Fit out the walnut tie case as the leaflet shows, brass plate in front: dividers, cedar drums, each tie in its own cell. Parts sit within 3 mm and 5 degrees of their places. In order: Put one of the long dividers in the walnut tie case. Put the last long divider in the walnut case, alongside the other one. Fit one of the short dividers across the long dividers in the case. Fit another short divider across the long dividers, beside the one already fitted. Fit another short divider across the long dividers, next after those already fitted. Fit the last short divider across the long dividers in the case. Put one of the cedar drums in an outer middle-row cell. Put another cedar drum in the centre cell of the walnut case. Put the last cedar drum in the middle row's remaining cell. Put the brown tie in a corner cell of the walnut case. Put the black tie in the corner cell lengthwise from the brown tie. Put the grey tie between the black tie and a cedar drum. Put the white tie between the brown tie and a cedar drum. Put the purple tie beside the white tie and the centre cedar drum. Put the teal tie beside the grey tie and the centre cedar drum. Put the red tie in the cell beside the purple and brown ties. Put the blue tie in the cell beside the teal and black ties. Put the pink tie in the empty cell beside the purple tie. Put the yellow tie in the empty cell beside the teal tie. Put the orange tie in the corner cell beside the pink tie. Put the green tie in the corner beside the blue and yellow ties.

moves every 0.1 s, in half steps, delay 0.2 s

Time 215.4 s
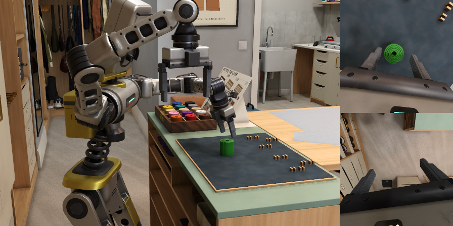C514 R512555508500600500591500542110e448534513 L562625656528595513543500410070e526584717

L495542503499502501497
L495548503
L499538501500500500497
L500522500
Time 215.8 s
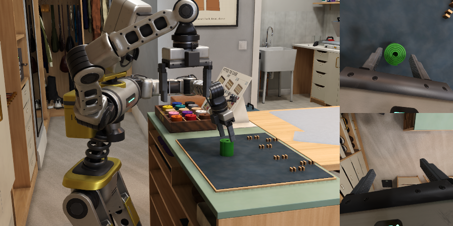C514 R512555508500600500591500542110e448534513 L561632656528595512542499409067e525587718

L500508500500500500497
hold
L500500500500500500497
hold
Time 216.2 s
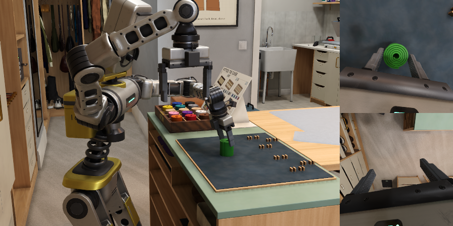C514 R512555508500600500591500542110e448534513 L561635656528595513542500409061e524588718

L500500500500500500497
hold
hold
L500500500500500500497
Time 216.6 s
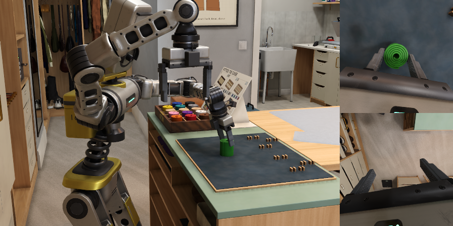C514 R512555508500600500591500542110e448534513 L561635656528595513542500409055e524588718

L500494500
L500472500
L497444503500500500497
L491420519500498500500
Re500500500 L484414542500496500500e479448532
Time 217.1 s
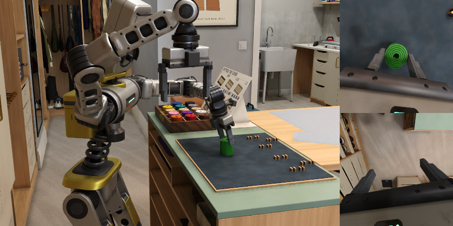C514 R512555508500600500591500542110e448534513 L561631656528595513542500409053e525586718

L473436573500492500497e457448561
L463468596500488500500
L459490607501486501500
L457498609501488501500
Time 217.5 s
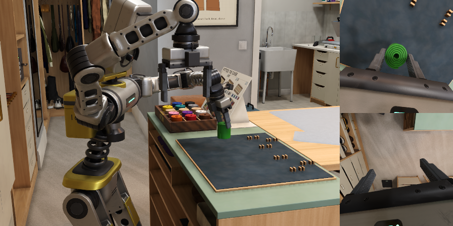C514 R512555508500600500591500542110e448534513 L557616667528595514546499411051e516577730

L459500607500488500497
L459500607500486500500
L459500607500486503500
L459500607501488501500
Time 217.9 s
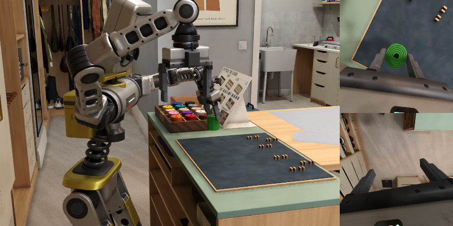C514 R512555508500600500591500542110e448534513 L548616691526595516554499416049e496579745

L459500607500488500500
L457500609500486500500
L457500609500486500500
L459500607501488501500
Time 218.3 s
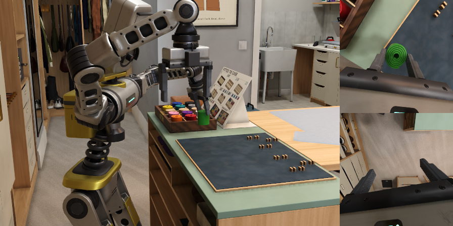C514 R512555508500600500591500542110e448534513 L539616714524595518562499422049e472579753

L459500607501488501500e406504500
L459500607500486500500e415508494
L459498607501486499500e423508491
L459498607501488499500
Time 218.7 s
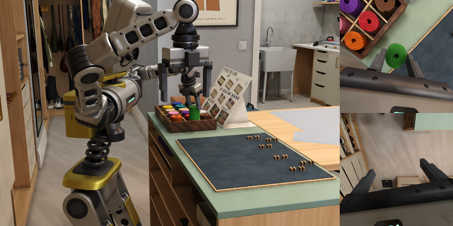C514 R512555508500600500591500542110e448534513 L530616737522595521569500428049e451580753

L459500607500488500500
L459500607501486501500
L459500607501486501500e465502491
L459500607501488499500e475506492
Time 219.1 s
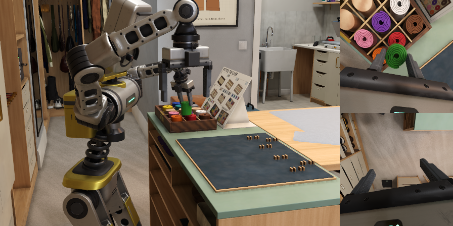C514 R512555508500600500591500542110e448534513 L521616760520595522576499435049e439580751

L459500607501488499500e481504494
L457500609501486501500e493500499
L457500609501486501500e501498501
L459500607501486499500e507500504
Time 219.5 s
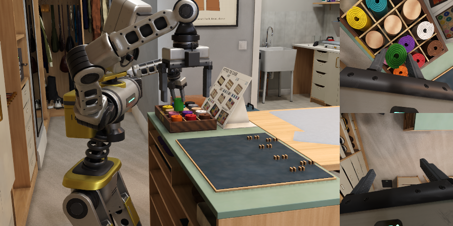C514 R512555508500600500591500542110e448534513 L512616783518595524581499442049e435581749

L460498606501488499500
L461498607501488501500
L461498607501486501500
L464498604503486500500
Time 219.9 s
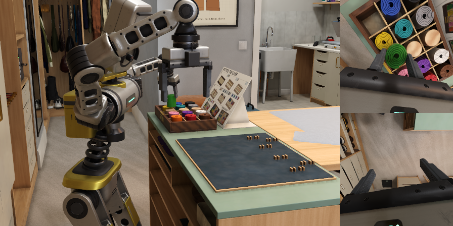C514 R512555508500600500591500542110e448534513 L503616806516595526587499450049e439580751

L470502583503490500500
L481504558503494500500
L492502530
hold
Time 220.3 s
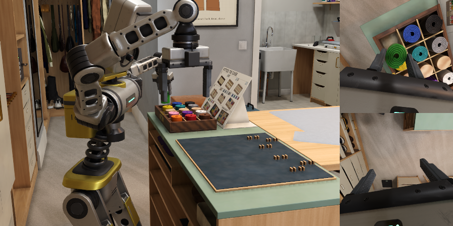C514 R512555508500600500591500542110e448534513 L495617826513595527590500457049e448578753

hold
hold
L503524503e500514500
L504548504e500522500
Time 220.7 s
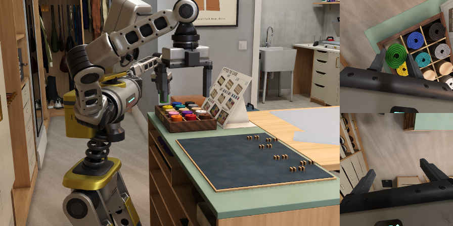C514 R512555508500600500591500542110e448534513 L495617828513595528591500458049e449578753

L504564501
L503566500
L500554500
L499538499
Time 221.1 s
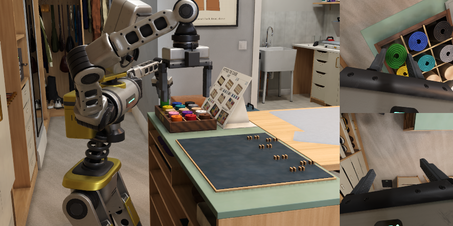C514 R512555508500600500591500542110e448534513 L495627829513595528591500458049e449582753

L499520499
L500508500500500500518
hold
hold
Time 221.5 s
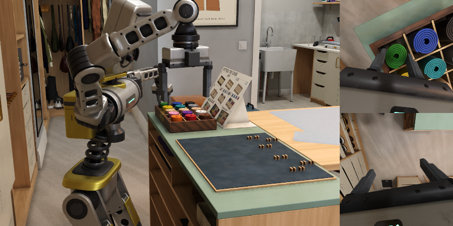C514 R512555508500600500591500542110e448534513 L495634829513595528591500458054e448583753

hold
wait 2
L504476493499502501500
L509452481497506500513
L520446456496518502500
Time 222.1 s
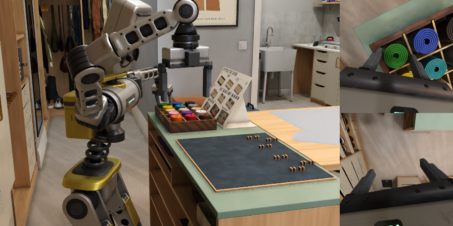C514 R512555508500600500591500542110e448534513 L496633828513595528591500458067e448583753

L531456434495530503500e473496495
L539470422495536503500e477506493
L540484418495538503500
L539490417493538505500
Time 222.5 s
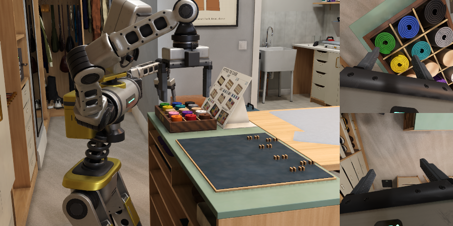C514 R512555508500600500591500542110e448534513 L502623816516596522581500441080e443581752

L537490415492538506500
L539488414493538505500
L540488415495538506500
L539490417495536506500e507500504
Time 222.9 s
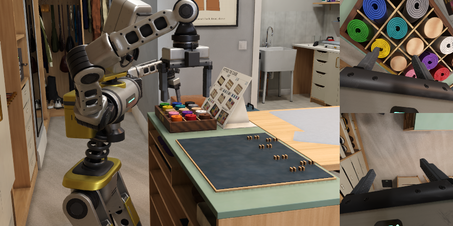C514 R512555508500600500591500542110e448534513 L510620798517598514562500421080e441581751

L539490417495538506500e514504505
L537490418495538506500e517502505
L537488418496536507500e524500506
L539488417496536507500
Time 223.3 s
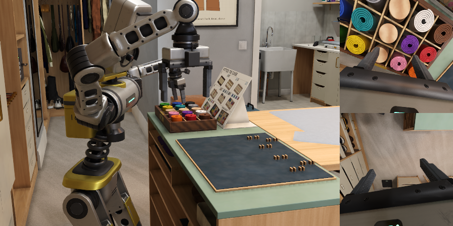C514 R512555508500600500591500542110e448534513 L518618780515599506538500407080e443581752

L537488418498538506500
L535488418499538507500
L535488418499536507500
L537488418499536507500
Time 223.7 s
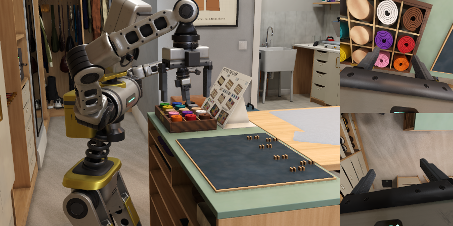C514 R512555508500600500591500542110e448534513 L525615763511599502511500401080e450580753

L537488418499538507500
L536488420499538507500
L536488420499536507500
L535490421501536508500
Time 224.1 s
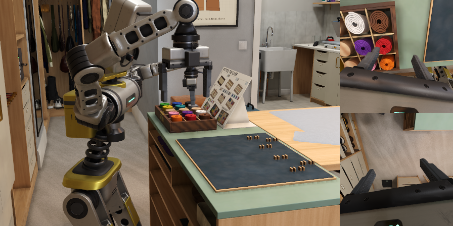C514 R512555508500600500591500542110e448534513 L533613745506600499484500401080e461579754

L535490424502536507500
L529490440502528504500
L520492459500520503500
L510496480
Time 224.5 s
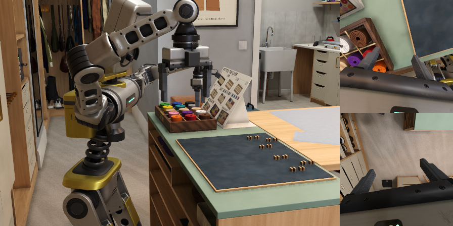C514 R512555508500600500591500542110e448533513 L540610730501600500460500408080e475579753

L504500493
L501500499500500500500
hold
L500500500
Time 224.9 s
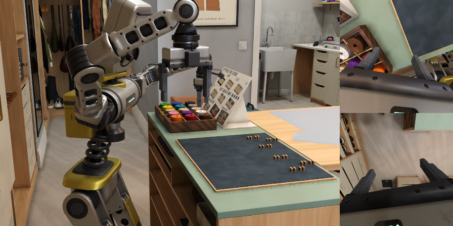C514 R512555508500600500591500542110e448533513 L542610727500600500456500410080e478579752

hold
hold
hold
hold
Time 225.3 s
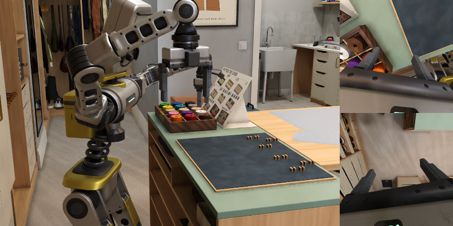C514 R512555508500600500591500542110e448533513 L542610727500600500456500410080e478579752

hold
hold
hold
hold
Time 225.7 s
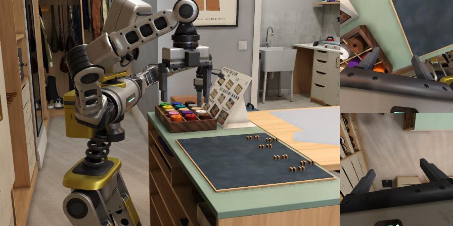C514 R512555508500600500591500542110e448534513 L542610727500600500456500410080e478579752

done
